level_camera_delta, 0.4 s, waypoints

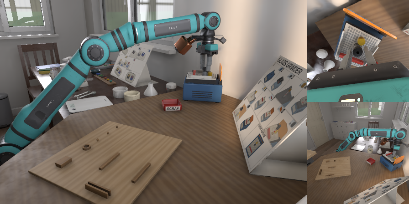R 264 251 1130, 0 100 0, 45 0 -90, 36. Base. Camera 414, 0 36 93, 100 0 0

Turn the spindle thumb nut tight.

R500500500500445500500 B500500500
